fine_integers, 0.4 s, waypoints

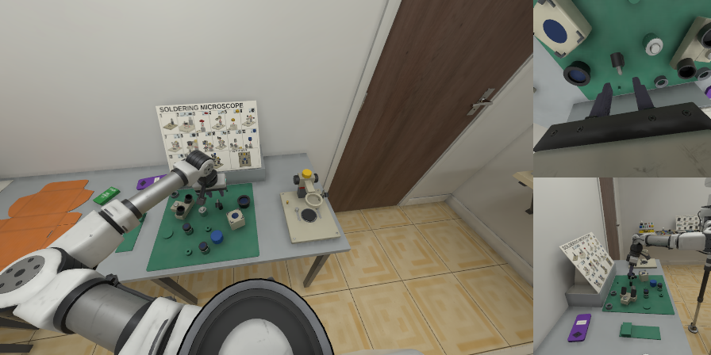R 733 134 109, 27 0 -96, -1 100 -1, 36. Base. Camera 250 -10 676, 69 -9 -72, -13 -99 0
73308,13384,10935,-104,28729,-76,3602,0,0,0

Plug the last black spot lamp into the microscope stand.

73324,13309,2876,-130,28727,-39,3602,4,-10,-3
